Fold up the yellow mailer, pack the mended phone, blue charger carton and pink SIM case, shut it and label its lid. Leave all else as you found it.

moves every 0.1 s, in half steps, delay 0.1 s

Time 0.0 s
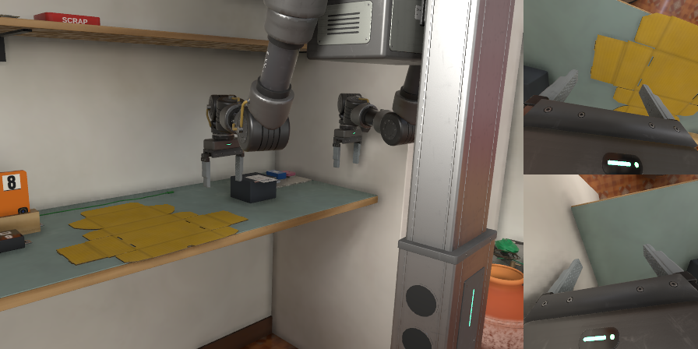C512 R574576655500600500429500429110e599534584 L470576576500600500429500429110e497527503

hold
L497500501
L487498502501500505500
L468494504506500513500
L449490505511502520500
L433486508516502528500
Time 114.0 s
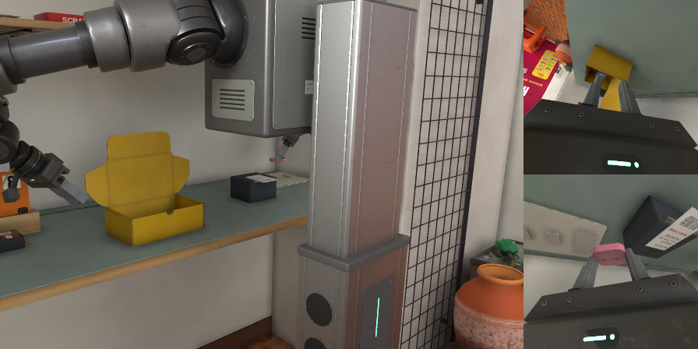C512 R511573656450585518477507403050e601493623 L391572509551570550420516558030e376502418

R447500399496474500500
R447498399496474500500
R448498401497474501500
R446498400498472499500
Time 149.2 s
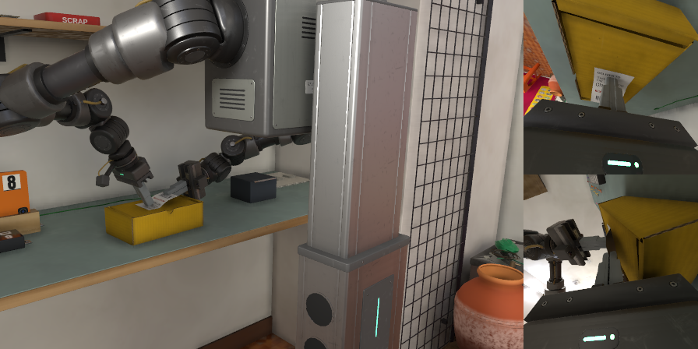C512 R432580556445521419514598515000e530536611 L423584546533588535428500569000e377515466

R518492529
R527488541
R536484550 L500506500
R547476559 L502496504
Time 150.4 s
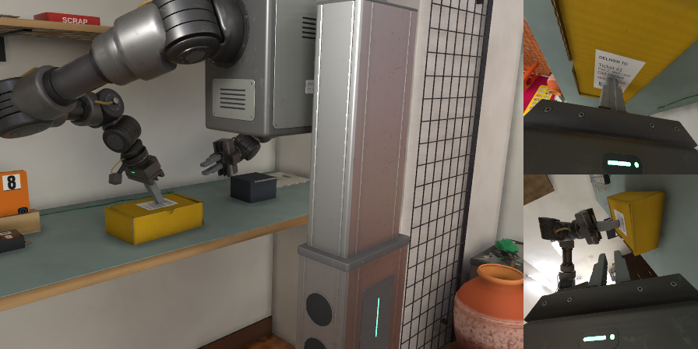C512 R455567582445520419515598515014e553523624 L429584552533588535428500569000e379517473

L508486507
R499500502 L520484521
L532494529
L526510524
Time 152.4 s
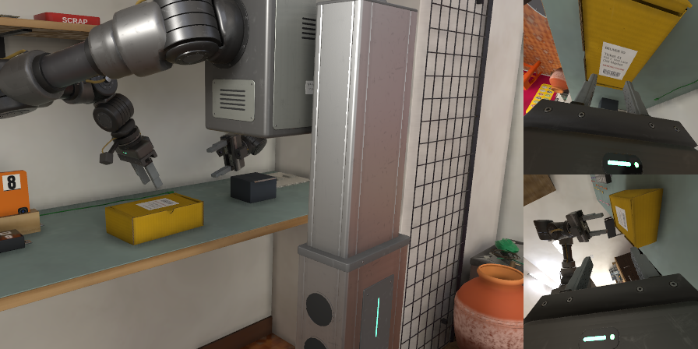C512 R460563586445520419515598515069e558520626 L424570545533588534428499569055e374507467

R500500500 L443480431
L453482441
L463486451
L475490467
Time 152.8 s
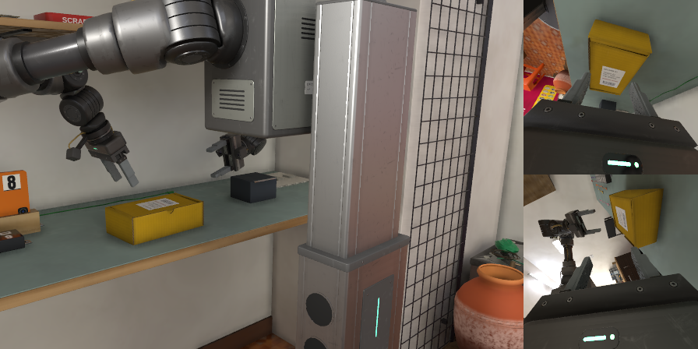C512 R460564586445520419515598515069e557520626 L411565530533588534428500569070e371502449

L481494480
L492498491
L498500496
hold
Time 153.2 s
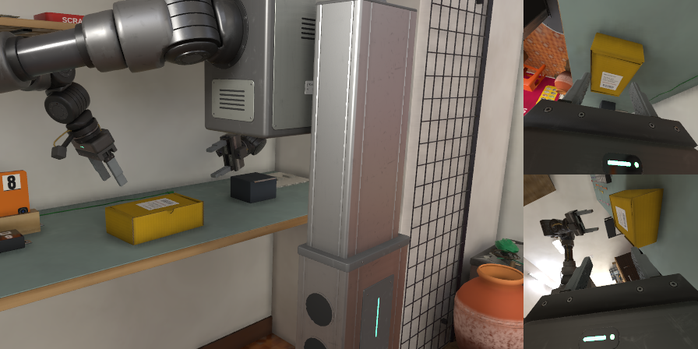C512 R460564586445520419515598515069e557520626 L407564525533588534428500569070e371500443

hold
hold
hold
hold
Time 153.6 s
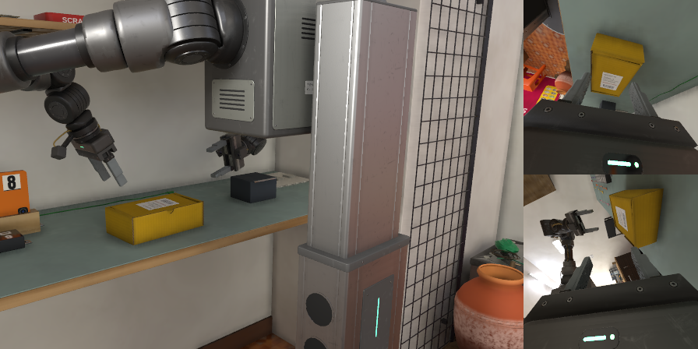C512 R460564586445520419515598515069e557520626 L407564525533588534428500569070e371500443

hold
hold
hold
hold
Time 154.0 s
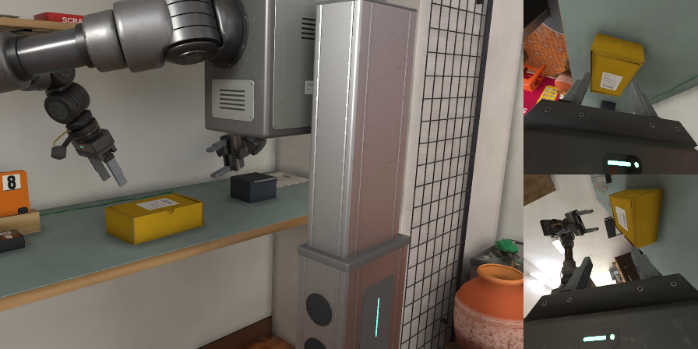C512 R460564586445520419515598515069e557520626 L407564525533588534428500569070e371500443

done
